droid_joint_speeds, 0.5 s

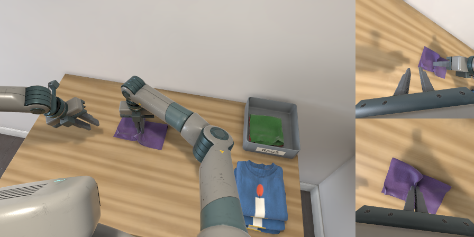R joints 67 -5 -78 67 -117 93 54, 613 138 14, 0 0 -100, 25 -97 0, 4. L joints 101 69 -120 129 66 -48 100, 529 297 109, 35 -27 -90, 45 -79 42, 28. Torso joints 719. Base. Camera 55 -149 961, 57 13 -81, 26 -97 2

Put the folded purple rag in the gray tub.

[0.08, 0.01, 0.04, 0.08, 0.06, 0.09, 0.05, 0.96, 0.00, 0.00, 0.00, 0.01, 0.00, 0.00, 0.00, 0.78, 0.000, 0.000, 0.000, 0.000]
